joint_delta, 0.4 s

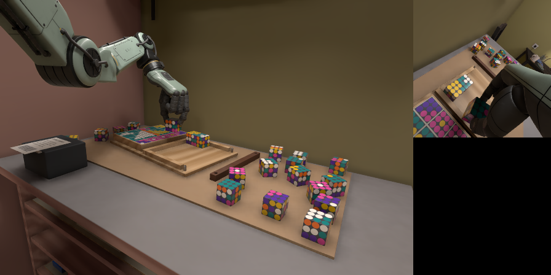R joints -5 40 66 -38 -113 95, 698 -68 114, 0 0 -100, -22 -98 0, 21, tips 19 28 148, 20 82 150, 8 54 76, -13 51 67. Torso joints 682. Base. Camera -70 -377 296, 93 23 -28, 25 -97 4

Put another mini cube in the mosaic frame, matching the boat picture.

R537576345530510630485t501512497i502487497m500500500r500500500 B500500500
